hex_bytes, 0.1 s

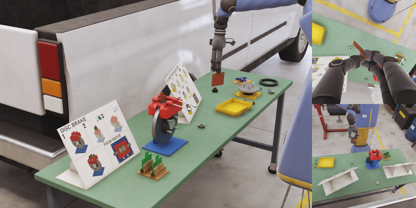R 322 733 2274, -5 99 -13, -30 -14 -94, 0, tips 0 -8 175, 15 7 177, -15 1 175. Base. Camera 1125, 0 38 92, 100 0 0

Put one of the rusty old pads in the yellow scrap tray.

8257458588577B985BFFF800800800800800800800800800800800800
